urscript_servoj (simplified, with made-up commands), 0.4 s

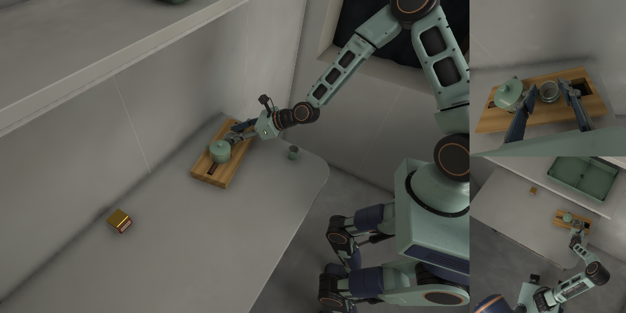R joints 52 51 40 123 -1 -35 144, 634 -115 71, 83 1 -56, 0 -100 -1, 53. Torso joints 353. Camera 378 553 748, 24 -62 -75, -94 -35 -1
servoj([0.9151, 0.8852, 0.7053, 2.1490, -0.0262, -0.6106, 2.5137])
rq_move(157)
set_torso([0.353])

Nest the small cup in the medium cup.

servoj([0.9265, 0.8731, 0.7111, 2.1607, -0.0305, -0.6036, 2.5155])
rq_move(137)
